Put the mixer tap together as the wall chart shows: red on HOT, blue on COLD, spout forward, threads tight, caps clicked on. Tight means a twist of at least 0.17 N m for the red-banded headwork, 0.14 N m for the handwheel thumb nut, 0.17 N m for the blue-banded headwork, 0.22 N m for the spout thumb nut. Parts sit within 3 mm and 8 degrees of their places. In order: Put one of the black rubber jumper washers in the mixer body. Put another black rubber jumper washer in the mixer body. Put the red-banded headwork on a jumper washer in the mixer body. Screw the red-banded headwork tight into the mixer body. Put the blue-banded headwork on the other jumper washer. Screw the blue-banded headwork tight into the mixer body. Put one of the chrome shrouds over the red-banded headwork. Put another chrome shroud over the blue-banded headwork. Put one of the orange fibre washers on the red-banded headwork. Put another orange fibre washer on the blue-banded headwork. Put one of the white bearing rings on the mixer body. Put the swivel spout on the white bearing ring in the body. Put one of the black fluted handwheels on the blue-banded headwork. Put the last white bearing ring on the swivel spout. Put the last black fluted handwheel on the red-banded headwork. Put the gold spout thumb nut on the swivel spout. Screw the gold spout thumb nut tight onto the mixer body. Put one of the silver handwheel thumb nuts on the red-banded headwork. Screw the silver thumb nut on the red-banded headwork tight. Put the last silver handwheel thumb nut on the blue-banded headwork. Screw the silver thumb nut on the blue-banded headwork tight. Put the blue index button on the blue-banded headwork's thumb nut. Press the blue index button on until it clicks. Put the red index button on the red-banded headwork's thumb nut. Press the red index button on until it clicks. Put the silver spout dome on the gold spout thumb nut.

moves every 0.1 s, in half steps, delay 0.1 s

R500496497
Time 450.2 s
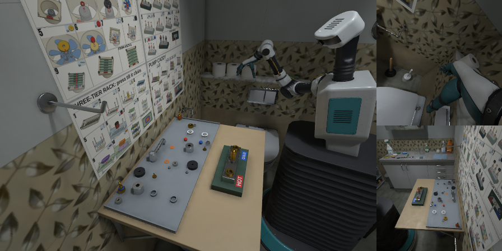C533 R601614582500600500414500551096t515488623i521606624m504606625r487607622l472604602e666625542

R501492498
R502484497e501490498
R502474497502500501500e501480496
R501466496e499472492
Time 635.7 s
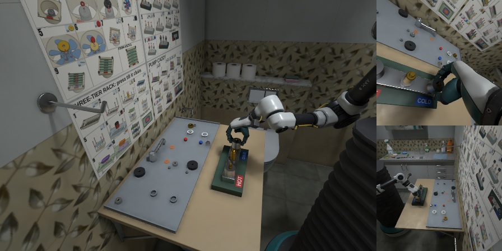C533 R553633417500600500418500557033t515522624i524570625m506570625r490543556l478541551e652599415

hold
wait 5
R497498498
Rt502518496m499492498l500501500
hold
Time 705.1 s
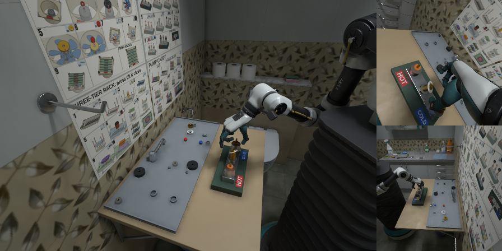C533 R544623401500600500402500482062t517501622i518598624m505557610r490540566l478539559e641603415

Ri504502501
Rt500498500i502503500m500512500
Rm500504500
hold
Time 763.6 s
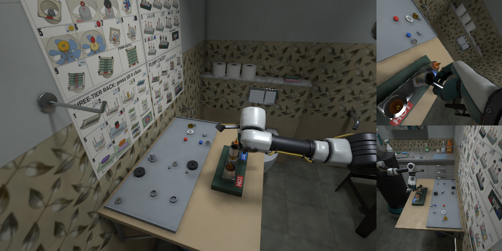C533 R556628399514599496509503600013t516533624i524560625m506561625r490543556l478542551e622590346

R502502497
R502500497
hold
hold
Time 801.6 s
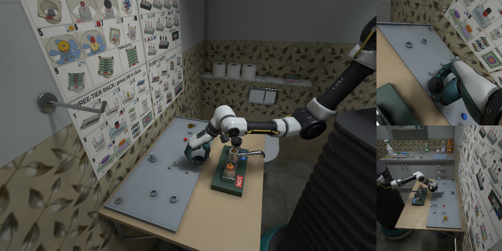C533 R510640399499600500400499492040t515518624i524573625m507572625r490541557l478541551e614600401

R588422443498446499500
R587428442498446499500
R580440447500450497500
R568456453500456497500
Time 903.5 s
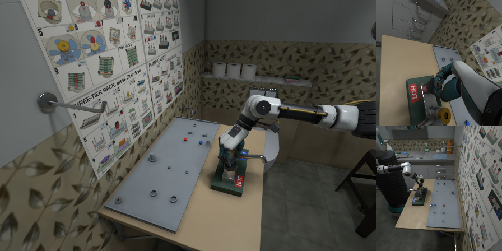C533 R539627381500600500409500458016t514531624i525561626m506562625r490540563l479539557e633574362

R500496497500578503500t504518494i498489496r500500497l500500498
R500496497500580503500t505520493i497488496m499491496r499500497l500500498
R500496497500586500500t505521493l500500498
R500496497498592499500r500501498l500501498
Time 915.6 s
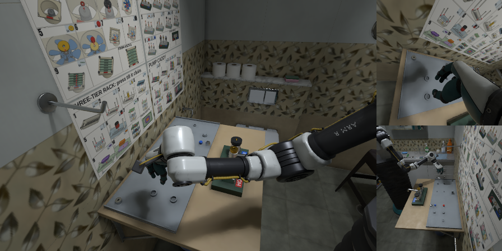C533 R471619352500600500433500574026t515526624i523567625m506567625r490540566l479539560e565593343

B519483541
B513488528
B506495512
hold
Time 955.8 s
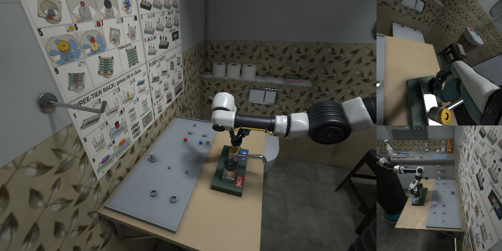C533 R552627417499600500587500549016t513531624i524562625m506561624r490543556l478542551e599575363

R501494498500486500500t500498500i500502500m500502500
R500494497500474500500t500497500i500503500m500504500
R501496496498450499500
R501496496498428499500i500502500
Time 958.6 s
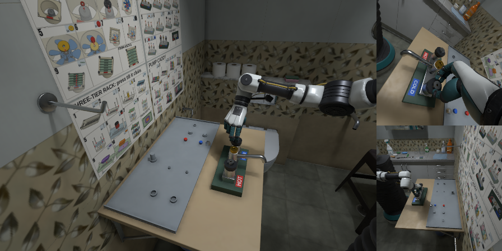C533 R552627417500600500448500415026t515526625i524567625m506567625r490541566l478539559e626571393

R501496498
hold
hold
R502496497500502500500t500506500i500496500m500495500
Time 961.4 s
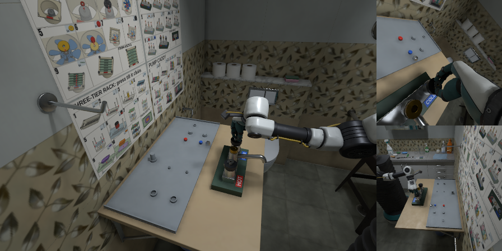C533 R552627417500600500492500600014t509532624i524561624m506562625r490542556l478541551e630594366

R500496497500560500500
R497496498500562500500t514525490i497489496
R498496499500562500500
R500496497500562500500t517525491
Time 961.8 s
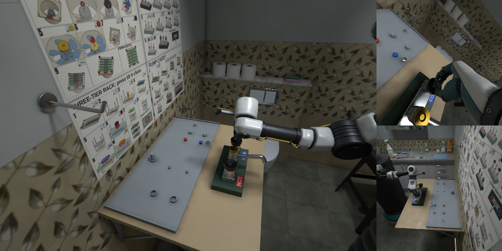C533 R553627417500600500531500595014t508532623i524561624m506561625r490543556l478542550e619590363

R498494499500542500500
R498494499500518500500t519525491i497487496
Rt519524491m499492497
hold
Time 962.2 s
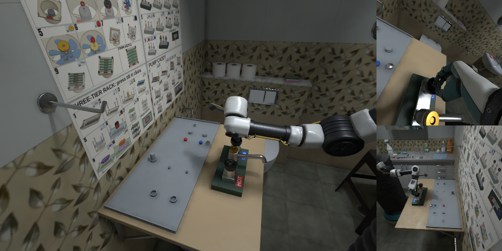C533 R553627417500600500558500582011t508534623i524562625m506558623r490543556l478542550e611586362

Rt513521493i498488496m500494498
Rt507509498i499495498m501498499
Rt500499500i500501500m501502500
Rt500497500i500503500m500504500
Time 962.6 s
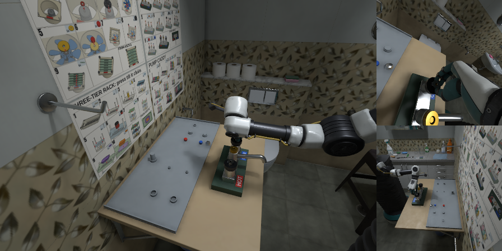C533 R553627417500600500558500582011t509533623i524562625m506556623r490543556l478542550e611586362

Rt500496500i500505500m500505500
Rt505494500i500506500m500507500r500500503l500499503
Rt507495500i500502500m500507501r500499504
Rt507497500m501507501r500498507l501498506
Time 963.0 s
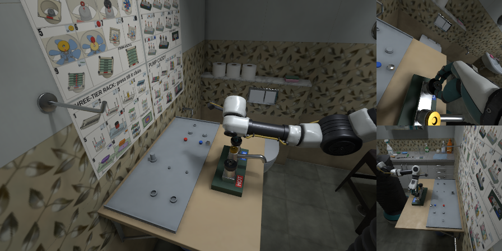C533 R552626417500600500558500581024t510527624i524568625m506564624r490542557l478541552e611585362

Rt504500501m500503501l501499503
R502492497500486500500m500500501r500500504l501498504
R502488497500468500500r500500502l501499503
R501480498500444500500m500499500r500500502
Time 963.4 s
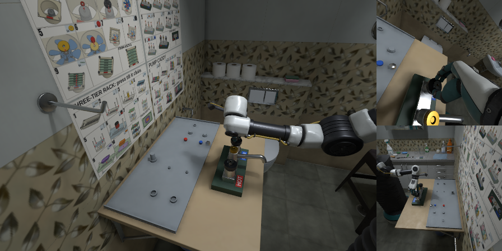C533 R552626417500600500552500585027t515526624i524567625m506568625r490541563l479539557e611586362

R503474500500424500500l500500502
R503470500500412500500r500500502
R502472497500412500500
R502476497500428500500
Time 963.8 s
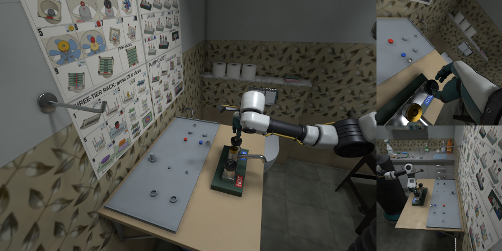C533 R552621417500600500499500600026t515526625i524567625m506567625r490541566l479539559e625592366

R501480496500446500500
R500488497500470500500r500499500
hold
R500496497499498502500
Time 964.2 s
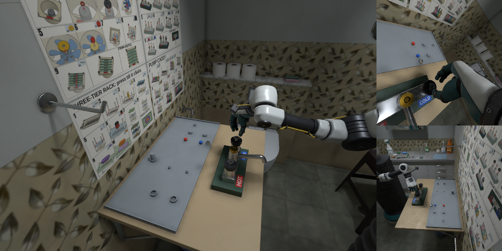C533 R552618417501600500466500594026t515526625i524567625m506567625r490540566l479539559e636592373

hold
hold
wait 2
R500498500
R502498501
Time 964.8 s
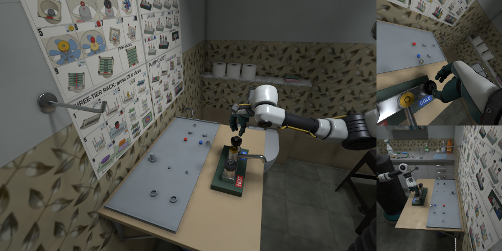C533 R552618417500600500465500594026t515526625i524567625m506567625r490540566l479539559e636592373

hold
hold
hold
B500499501
B500493505
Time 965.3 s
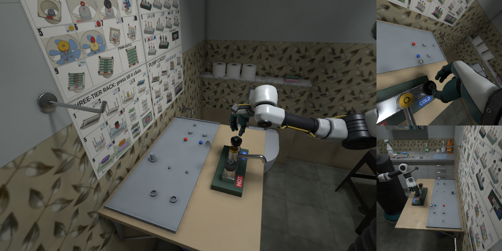C533 R552618417500600500465500594026t515526625i524567625m506567625r490540566l479539559e636592374

B501484511
R500500503 B502475517
B503467523
B503459528
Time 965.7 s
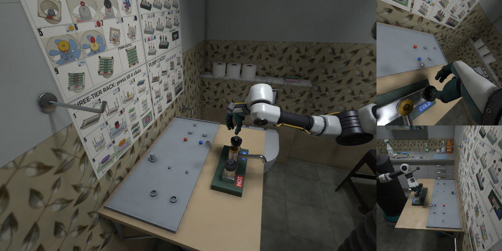C533 R547618421500600500462500592026t515526625i524567625m506567625r490540566l479539559e634592380

B504454532
B504453533
B505451534
B505451534
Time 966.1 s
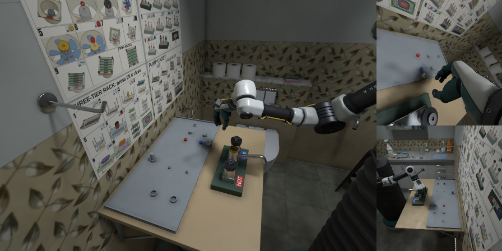C533 R535619430500600499453500588026t515526625i524567625m506567625r490540566l479539559e625592396

B504455532
B503460528
B503466524
B502473519
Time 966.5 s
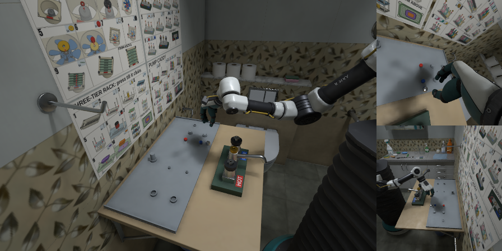C533 R521619438500600499445501584026t515526625i524567625m506567625r490540566l479539559e614592412

B501482513
B500492506
hold
hold
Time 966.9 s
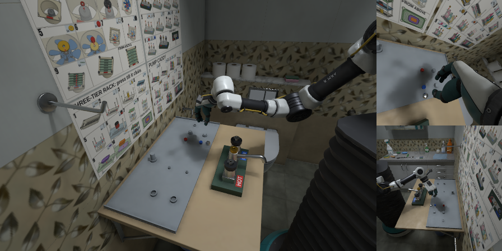C533 R516619439500600499442501582026t515526625i524567625m506567625r490540566l479539559e609592418

R502508501500502500500t500497500i500503500m500503500
R499526509500506500500
R495552514500512500500m500502500
R493568517500516500500
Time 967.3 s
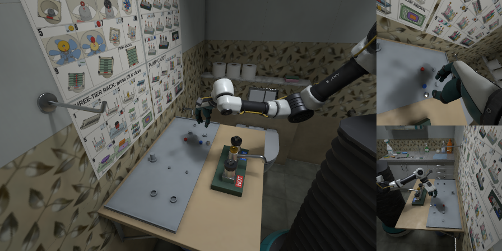C533 R517621439500600500444500583030t515524625i524569625m506569625r490540566l479539559e609592417

R492578514500518500500
R493576513502518501500
R497560508502512501500
R499542504502506501500
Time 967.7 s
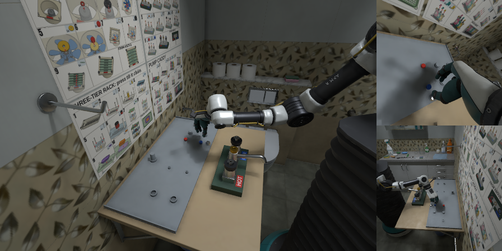C533 R515639443501600499456501590032t515523625i524570625m506570625r490540566l479539559e607594412

R500528500
R503520500500502500500
R503510500
R501506498
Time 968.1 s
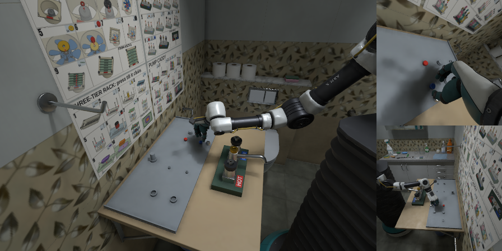C533 R514646444501600500458501591032t515523625i524570625m506570625r490540566l479539559e605594409

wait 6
R501496498
hold
hold
R501502498
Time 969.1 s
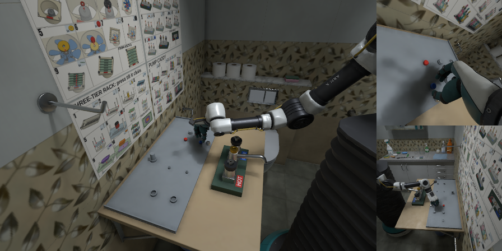C533 R514647444500600500458500591032t515523625i524570625m506570625r490540566l479539559e605594409

R501510498
R501516498
R501520498
R501516498
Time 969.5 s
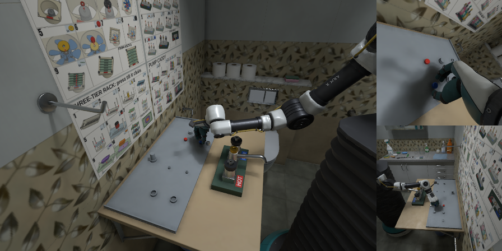C533 R514649444500600500458501591032t515523625i524570625m506570625r490540566l479539559e605594408

R501508498
hold
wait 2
Rt500506500i500496500m500495500
hold
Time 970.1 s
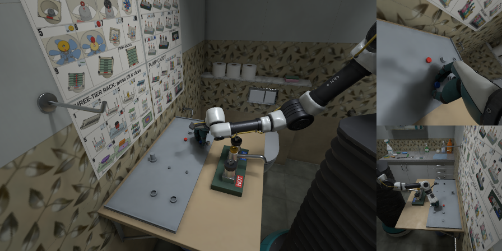C533 R514652444500600500458500591032t515523625i524570625m506570625r490540566l479539559e604594407

Rt500506500i500496500m500495500
Rt500505500i500496500m500495500
Rt500505500i500496500m500495500
Rt500505500i500496500m500495500
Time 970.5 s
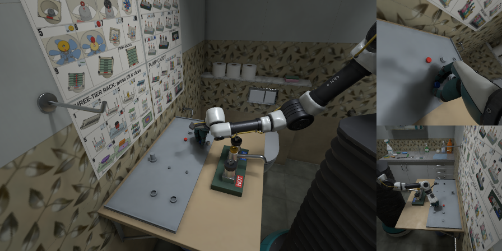C533 R514652444500600500458500591020t515530625i524565625m506564625r490540566l479539559e604594407

Rt500505500i500496500m500495500
Rt500500499i500496500m500500499
R501498498t500500499i500495500m500500499
Rt500506499i500499500m500497499
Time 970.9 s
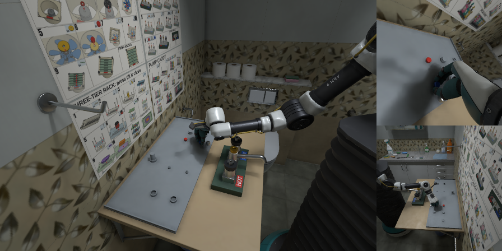C533 R514652444500600500458500591013t515533625i524561625m506561626r490540566l479539559e604594407

Rt501511498i499499499m500495499r500501498l500500498
Rt501509498i499500499m500496499r500500497l501500497
Ri499498499
Rr500500497l501501497
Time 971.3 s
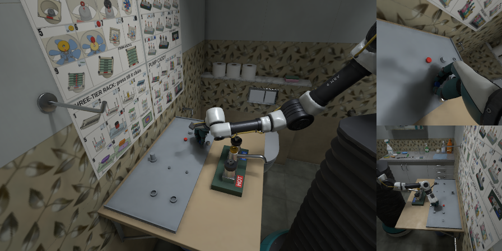C533 R514652444500600500458500591012t515534625i523561625m506560626r490540564l479539558e604594407

Rm500495498r500500497
Rt500508498l500500498
Ri500497499r499501497l500501498
R503494500
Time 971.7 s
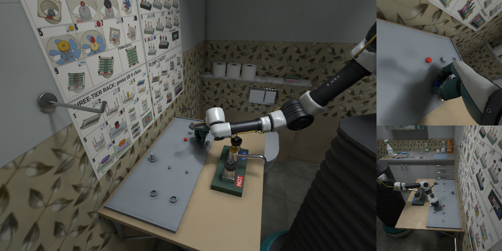C533 R514652444500600500458500591012t515534625i523561625m506560625r491540561l479540555e604594407

R503490500
R501482498r500501498l500501499
R501472498
R507466493t501509497l500500499
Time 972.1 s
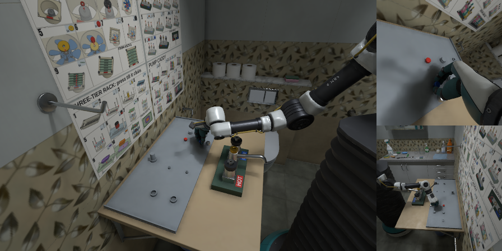C533 R514651444500600500458501591012t515534625i524561625m506560625r490541559l479541553e604594408

R519462487r500501499l500500499
R530458480
R536456474i499496499m499494498r500501499
R542452469t500509498
